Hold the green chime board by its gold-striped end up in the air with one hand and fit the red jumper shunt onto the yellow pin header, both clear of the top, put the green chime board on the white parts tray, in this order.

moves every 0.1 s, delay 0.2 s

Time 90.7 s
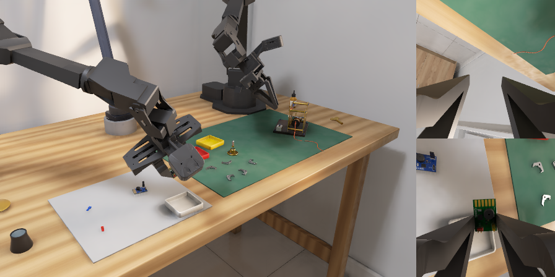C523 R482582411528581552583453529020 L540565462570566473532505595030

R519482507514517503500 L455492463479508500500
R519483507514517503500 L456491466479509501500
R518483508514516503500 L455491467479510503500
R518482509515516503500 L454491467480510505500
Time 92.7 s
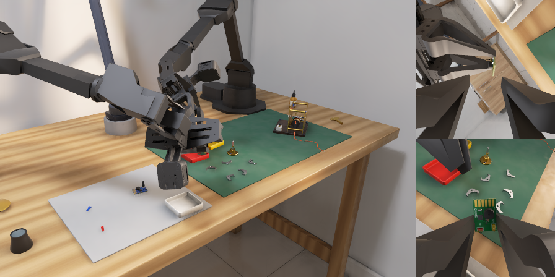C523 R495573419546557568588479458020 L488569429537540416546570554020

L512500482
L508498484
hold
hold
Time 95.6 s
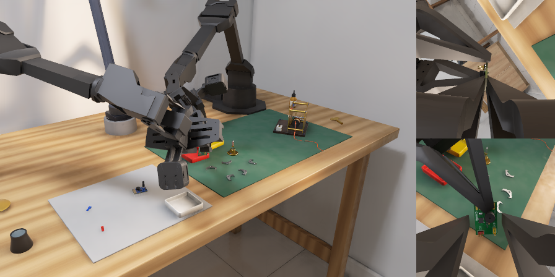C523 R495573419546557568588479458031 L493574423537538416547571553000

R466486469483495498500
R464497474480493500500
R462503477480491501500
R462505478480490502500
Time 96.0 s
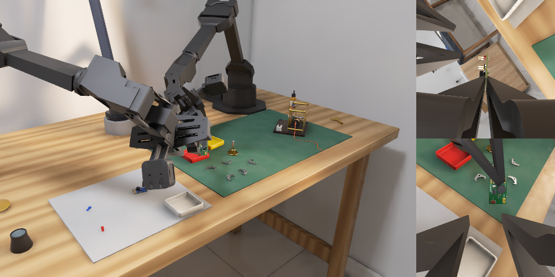C523 R488571411543564564590477463031 L493574423537538416547571553000

R462505477480489502500
R462506476480489503500
R463505476481488503500
R463505476481488503500
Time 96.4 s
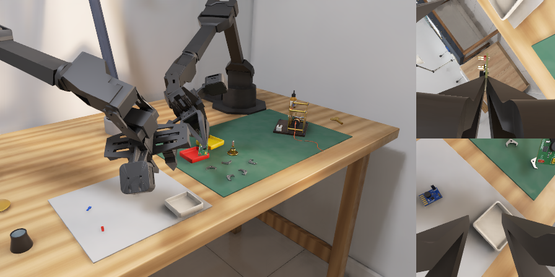C523 R476578404533578553595475479031 L493574423537538416547571553000

R464505476482487503500
R464506477483487504500
R465507477484487504500
R467507478485487504500
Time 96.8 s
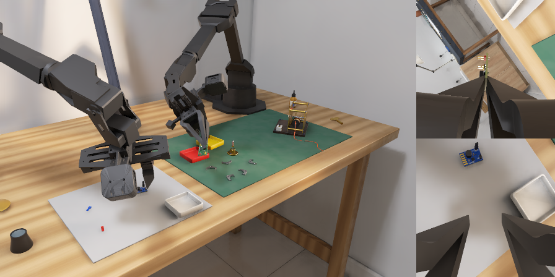C523 R464585397520589541598480497031 L493574423537538416547571553000

R473503480486489503500
R480499483489491502500
R488493488
R495489492495497498500
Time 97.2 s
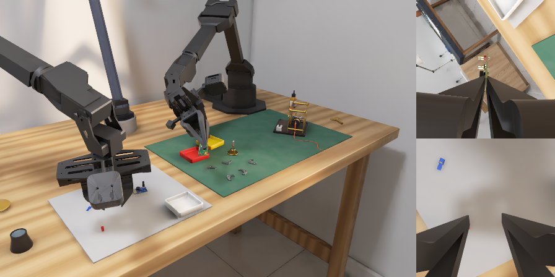C523 R452592391507595530598488514031 L493574423537538416547571553000

R499487495
L500489497
hold
R502488498498500497496
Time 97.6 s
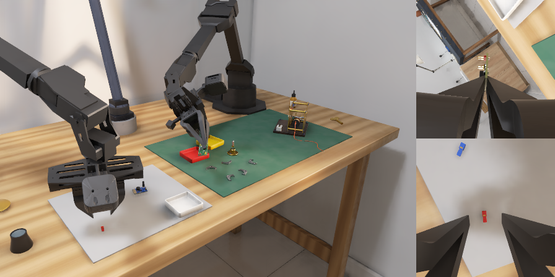C523 R449594388503597525598492519031 L493574423537538416547571553000

R502500497498499498500
R502512497499499499496
R501519497499499499496
R500521498500499500496
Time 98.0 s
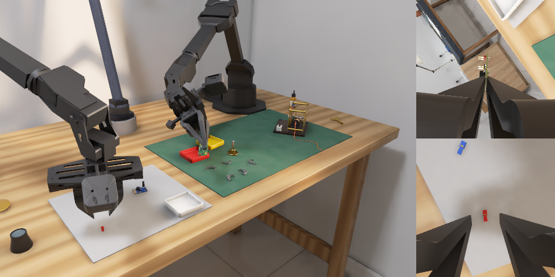C523 R449594388503597524598492520025 L493574423537538416547571553000

R500513498500500499496
R500505498500500499496
R500500498500500499497
hold
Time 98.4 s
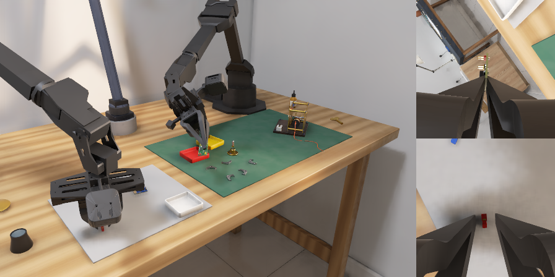C523 R449600388503597524597492521017 L493574423537538416547571553000

R501498498
R502497496499501499500
R503497494499501498500
R502499494
R501501496500501499495
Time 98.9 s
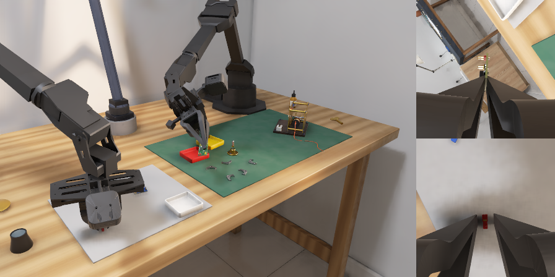C523 R449601387503597524597492521016 L493574423537538416547571553000

R500502497
R500502497500501500495
R499502497500501500497
R498502497500501501497
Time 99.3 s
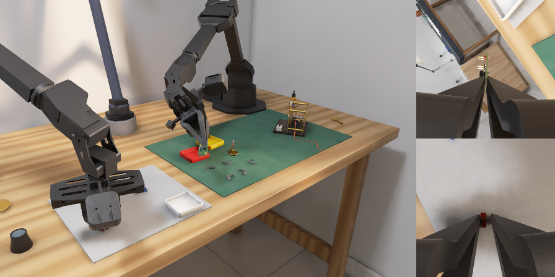C523 R449601387504597524597491521011 L493574423537538416547571553000

hold
hold
hold
R498502497500500501497
hold
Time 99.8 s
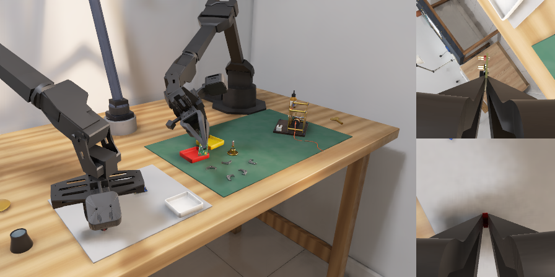C523 R449601387504597524597491521005 L493574423537538416547571553000

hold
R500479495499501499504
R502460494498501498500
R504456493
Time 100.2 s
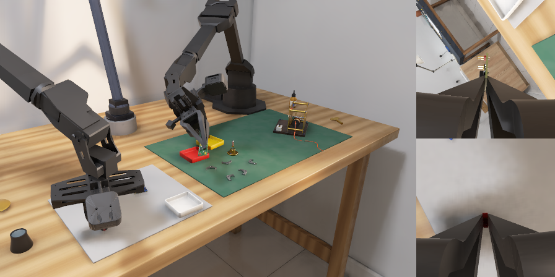C523 R449601387504597524597491521005 L493574423537538416547571553000

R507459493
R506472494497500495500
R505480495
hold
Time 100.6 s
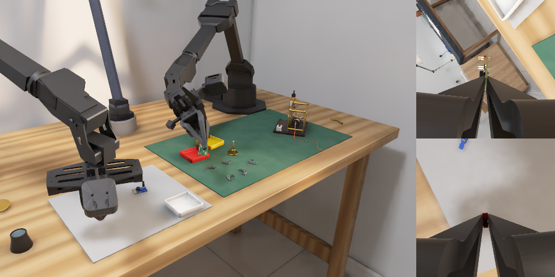C523 R448594387502597525598492520005 L493574423537538416547571553000

hold
R506486499501506498500 L496480497499502499500
R507488503505511500500 L491473497500505497500
R508487506508516502500 L487470497502507495500
R508487507510518503500 L484469497503508495500
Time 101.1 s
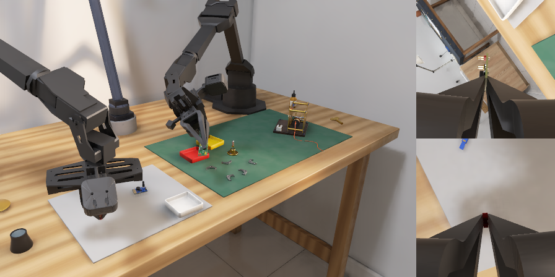C523 R449594387503597525598492519005 L493574423538539416547570553000

R508488508510519504500 L482469498504509494500
R508488508511519504500 L482470498504510494500
R509487508511519505500 L483471499504510494500
R509486508511519505500 L485471499504510495500
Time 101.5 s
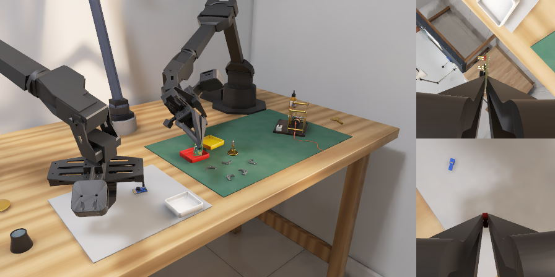C523 R450592390503594534600497500005 L490573422535543417558560555000

R508484508511519505500 L485470499503510495500
R507484508511518505500 L484469498503511495500
R507485508511518506500 L484469498502511495500
R507485508511518506500 L483469498502512495500
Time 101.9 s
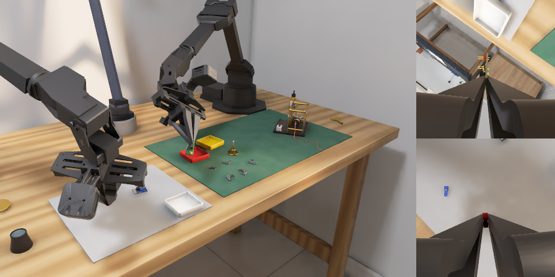C523 R451589393505589545597506478005 L486573423530548418570548554000

R508485509511518507500 L483469498501512495500
R508485509512517507500 L484468499501512495500
R508485509512516507500 L484468499501512495500
R508485508512516508500 L484468499501513495500
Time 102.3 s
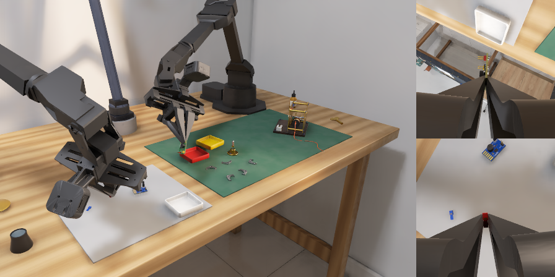C523 R453586397507583555588521458005 L481573423524553419582534547000

R508485508512516508500 L483468498500513495500
R508485508512516509500 L483468497500513496500
R508485509512516509500 L483467498499513496500
R507486509513516509500 L483468498499513496500
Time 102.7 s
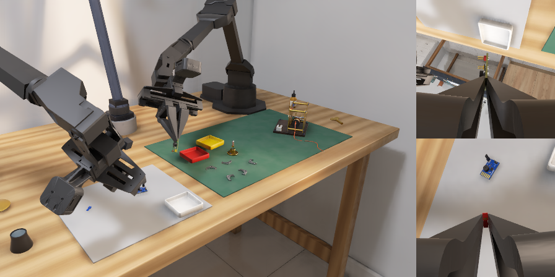C523 R454584400509575565576537447005 L477572423518557420590523536000

R506486510513515510500 L483468499498514496500
R505487510514514511500 L483468499498514496500
R504487511514514511500 L483468500497514496500
R505487512514514511500 L483467500497514496500
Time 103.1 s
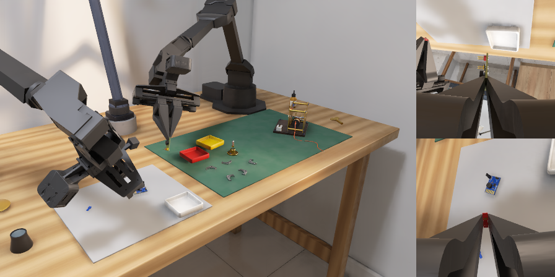C523 R456581403512568572563551441005 L474571423512560421596514525000

R505487511514514511500 L483466499496514496500
R504487511515513512500 L483466499496514496500
R505488511515512513500 L484466498495513497500
R505488511515511513500 L485466498495512498500
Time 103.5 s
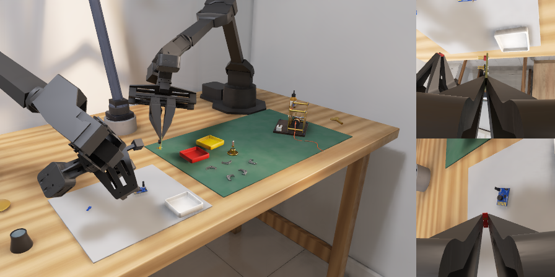C523 R457578407515559580545568442005 L470571423505562421599505510000

R505487511515511513500 L487466498495510499500
R505487511515511513500 L489466498495508499500
R504486512516510513500
R504486513516510513500
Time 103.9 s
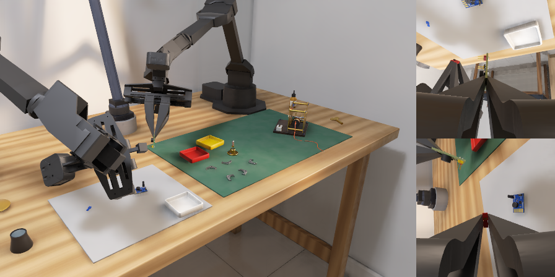C523 R458575410518548586525582449005 L466571423498562422600498496000

R504486513516509513500
R505486512515508512500
R505487510513506510500
R504489508511505508500
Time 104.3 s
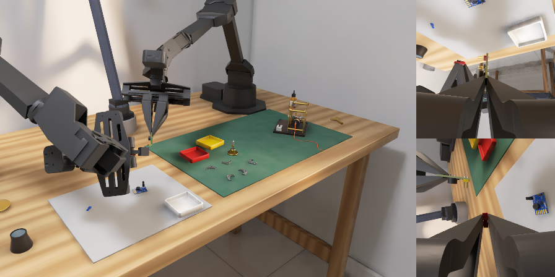C523 R460572414522536591506592462005 L465570423497562422600496492000

L496471499
R501494504
hold
hold
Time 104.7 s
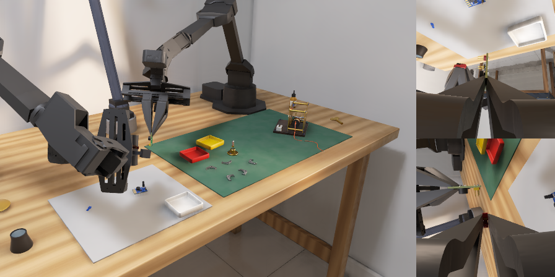C523 R461570416524528593494596473005 L465570423497562422600496492000

R502491504 L495476500495500504500
R504488506502500500500 L495480500496499505500
R505487508502500500500 L494481501497499506500
R506487508502500500500 L494482502497499506500
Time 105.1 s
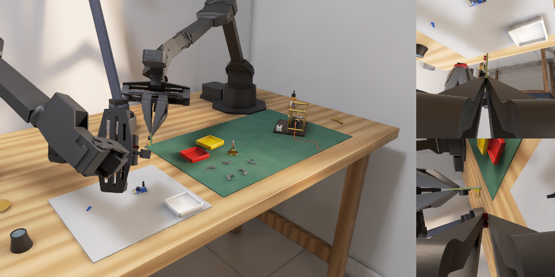C523 R461570416524527593492596474005 L465569423496562422600497493000

R505488507502500499500 L494482502497499506500
R504488505 L494482501497499505500
hold
L495480501497500503500
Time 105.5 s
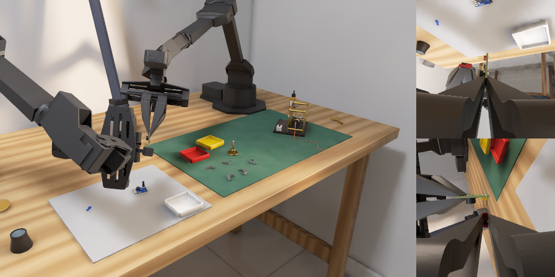C523 R462569419524525594490597477005 L464570423495562422600502495000

hold
L497480500
L497480500
R502491500500500499500
R501492499 L496480500
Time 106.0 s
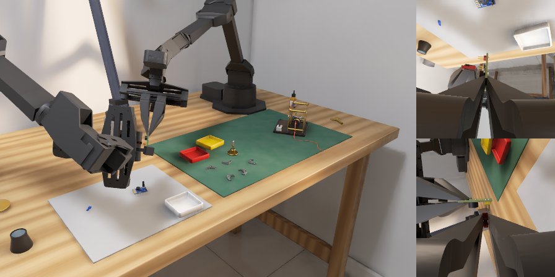C523 R462568419524524594490597477005 L463570424495562422600503496000

R501493499500501500500 L496479500497499503500
R500493498500501501500 L496479500497498504500
hold
L496479499
L496479499496500503500
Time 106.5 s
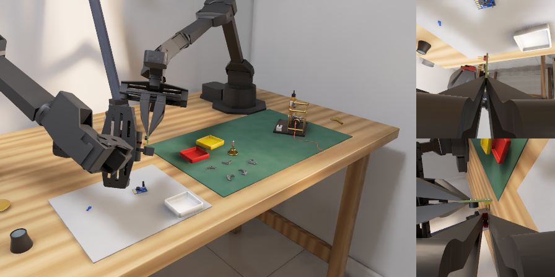C523 R462568419524524594489597478005 L463570424495562422600503497000

hold
hold
R500493498499500500500
R500494498
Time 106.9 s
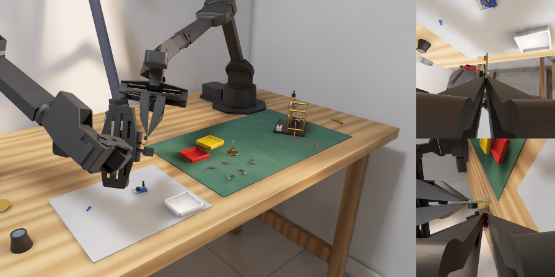C523 R462569419524524594488597478005 L463570424495562422600505498000

hold
hold
hold
L495479500
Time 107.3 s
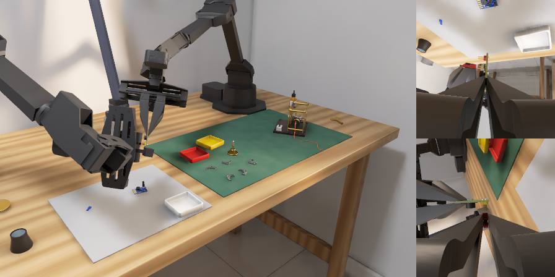C523 R462569419523525594487597477005 L463570424495562422600505498000

L494479500496501502500
hold
L494480500496502502500
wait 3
R502492499
R502491499500501498500
R503490500 L494480501
R504489500 L493480502
R504489500500501497500
hold
hold
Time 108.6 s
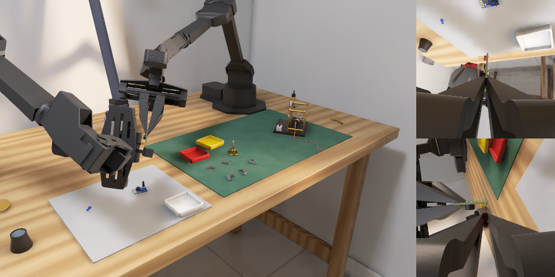C523 R462569419523525594486597478005 L463569424495562422600505497000

L489479503
R505489501499501496500 L485478504496503503500
R505488501499500495500 L481477505
R506487501498500494500 L477475507496504504500
R506486501498500494500 L473473508495505505500
R507485500498500494500 L470471509495506505500
L469471509
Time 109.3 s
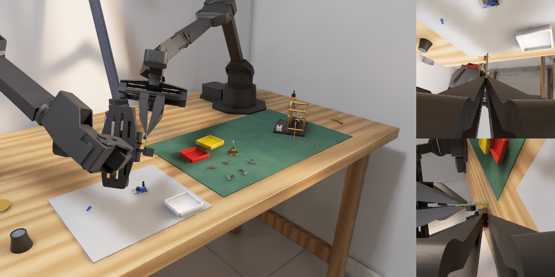C523 R462569419524525594488597477005 L463570424495562422600506497000

hold
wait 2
R506485501 L466471511495506505500
R507485502498500494500 L463471512495507506500
R507485501 L460470514
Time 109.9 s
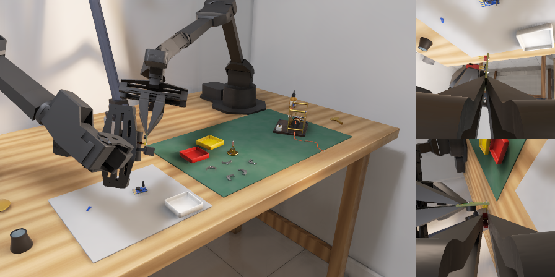C523 R462568419524526594489597477005 L463569424494562421600506497000

R507484501498501494500 L456470516494508506500
R507484501498501494500 L452469517494509506500
R508483501 L450468519494509507500
R508483502498501494500 L450469519
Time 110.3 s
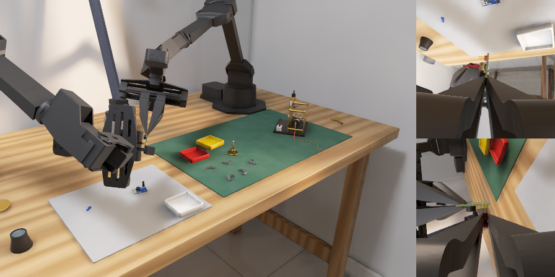C523 R462568418524526594489596476005 L463569423494561421600507497000

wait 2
R507486502499501496500 L463473514495507504500
R506489502499501497500 L474477508496505503500
R506491502500502499500 L485483504497503502500
R505493502500502500500 L495488501497501501500
R504494503 L501490499498499501500
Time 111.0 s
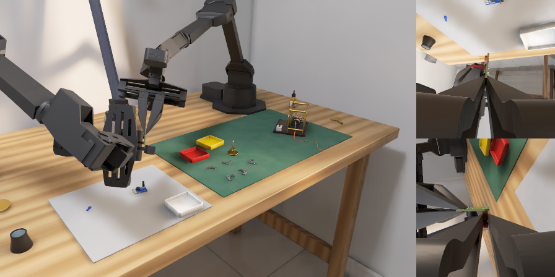C523 R463568418524526594490596476005 L462569423493561421600507496001

R503494504500500500500 L504491498
L504491498498499500500
L504491498
hold
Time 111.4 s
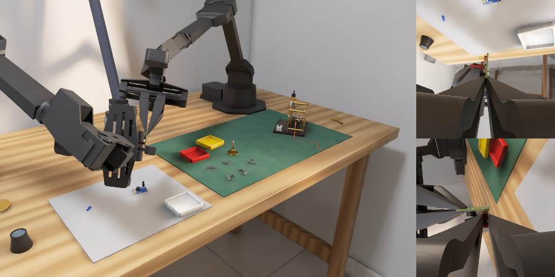C523 R463568418525526593488596476005 L463569423493561421600507497000

hold
R501494505500499498510
R501494505500499498507
hold
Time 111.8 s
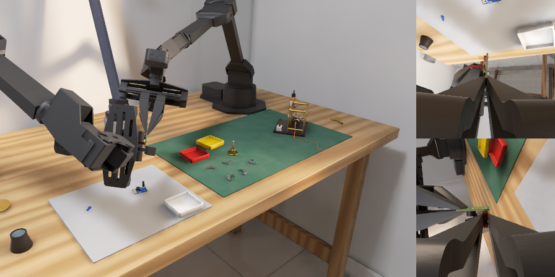C523 R463568418525526593487596476005 L463569423494561421600506497000

hold
R501493502501500499500 L503491498
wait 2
R501492496500500499500
R501490491499500499500 L503491498499499501500
R500485489494500497500 L503492496502500503500
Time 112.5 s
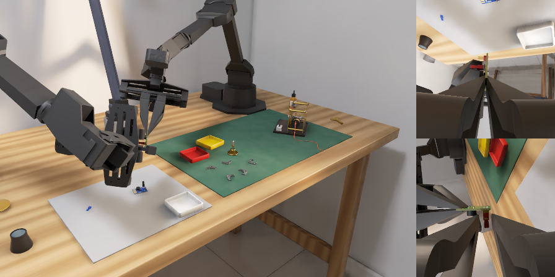C523 R463568419524526593488596476012 L463569423494560421600506497000

R500482489489500495522 L502493494506500506500
R498481490483499495500 L503493491510501510500
R497478491478499493500 L504494490512500515500
R496479492475499493500 L506494490513500518500
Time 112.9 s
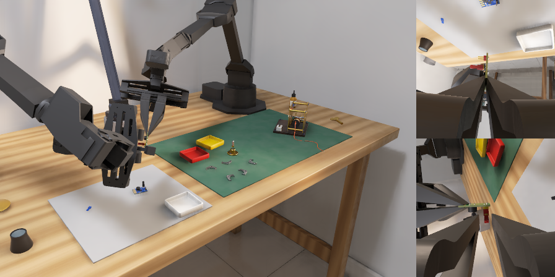C523 R463568417524530593487595473014 L463570423493563423600507496000

R495482495474498493500 L506493490513500520500
R496482498474498493500 L505491490512501521500
R496482500475497492500 L504491491510501522500
R498480500475498491500 L504491491508501523500
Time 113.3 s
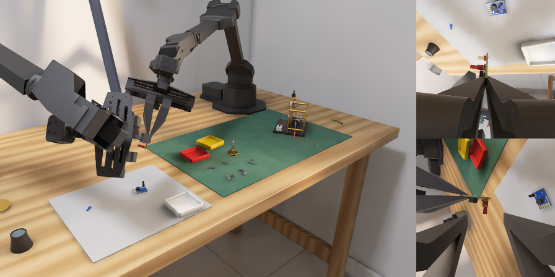C523 R461566413524552582491585448034 L465572420480574435597525498000

R499480499475498490500 L503491490506500524500
R501479498475498490500 L504492490504500524500
R503479498475497489500 L505492490502499524500
R505478498475497488500 L505492491500498524500
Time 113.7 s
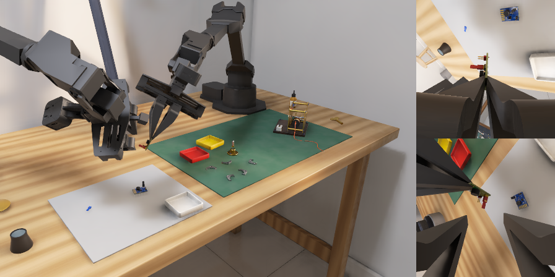C523 R461564413526570566497569428034 L466573418462574444589546500000

R507478498475497487500 L506495491499496524500
R509478498476497486500 L506494491497495524500
R510480498476497486500 L506493490496493524500
R511482498476497485500 L507492489494492524500
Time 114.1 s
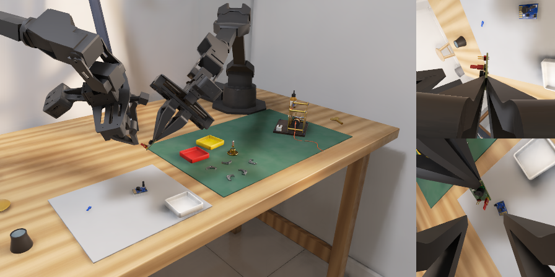C523 R462562412530581550504551414034 L468573416447565445577564502000

R512483498477497485500 L507492489494490524500
R511484499480497486500 L507492490494490521500
R509486499484497488500 L507492492496491517500
R505486499489498491500 L505492494497493511500
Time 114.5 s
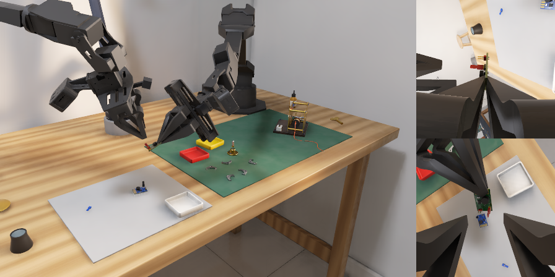C523 R466560411541587527513524404034 L470573413437545437557582502000

L504493496
R500486500497499495500
hold
hold
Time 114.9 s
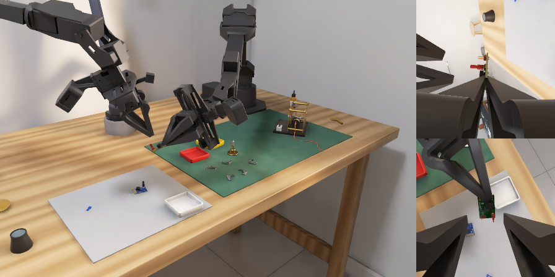C523 R468560411545587519516513402034 L471573412436537432547588503000

R504497502499500496496
R507508504500500495500
R510515506
R511519507500499496500
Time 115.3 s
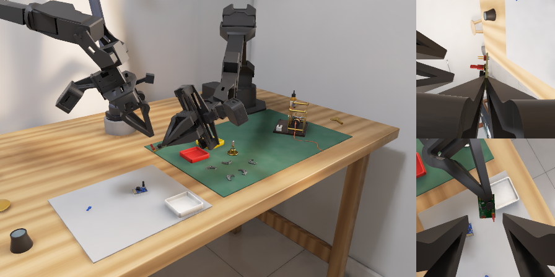C523 R468561411546587519517512402030 L471573412436536432546589504000

R511516505
R509511504
R507505502
hold
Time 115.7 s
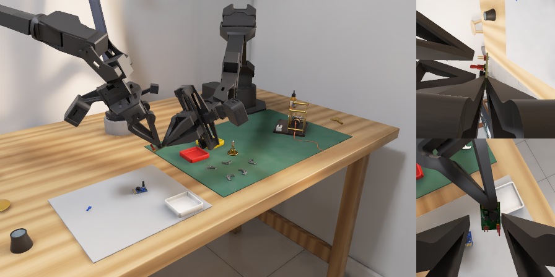C523 R472567412549585519518512402030 L471573412436536432546589504000

hold
hold
R501499499
R500500497500500499500
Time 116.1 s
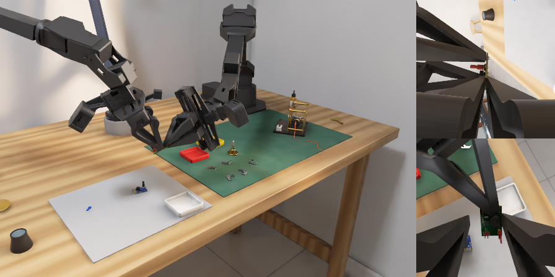C523 R472569412549585519518512402030 L471574412437536432546588504000

R499503496
R499504496
R499504496
hold
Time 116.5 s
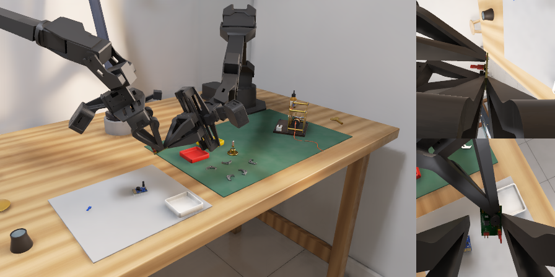C523 R472569412550585519518511402030 L471574412437537432547588504000

hold
hold
R498500495500501500506 L499484498497500501500
R497499494 L499482498
R497500493
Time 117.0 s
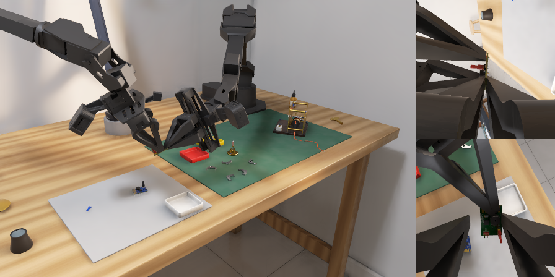C523 R472569412550584519518511402030 L472574412437537432547588505000

R498500494 L499481499
R499501497
R501501499
hold
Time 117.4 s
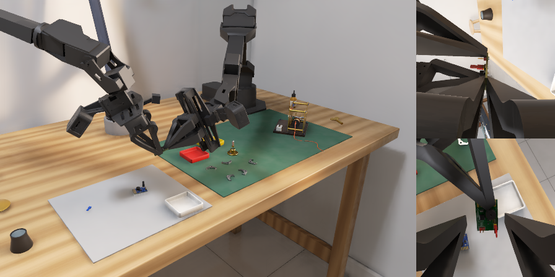C523 R471570410549585519518511402036 L472574412437537432546588505000

hold
hold
R501497500
R501497500500500499494
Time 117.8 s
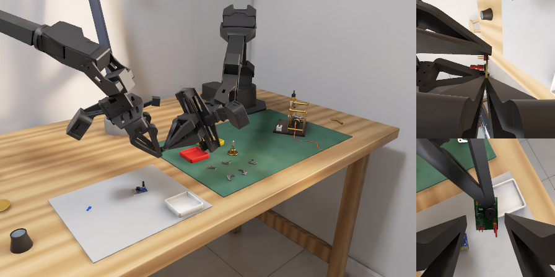C523 R472571410549585519518512402036 L472574412437537432546588505000

L499482499496501500500
R501497500500500499497 L499484499496501499500
hold
L499484499496501499500
hold
